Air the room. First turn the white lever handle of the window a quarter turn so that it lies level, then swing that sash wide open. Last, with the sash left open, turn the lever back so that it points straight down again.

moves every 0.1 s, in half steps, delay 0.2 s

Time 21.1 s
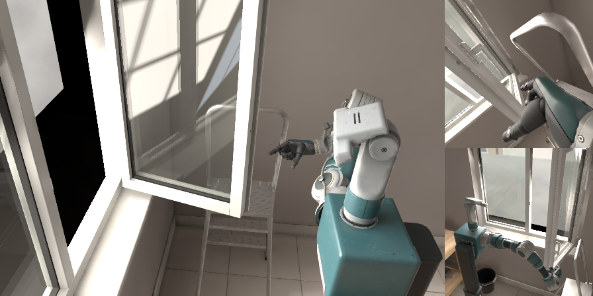C533 R569718565429537440435500576071t515488623i515602625m506544574r490540566l478539560e617640524

done
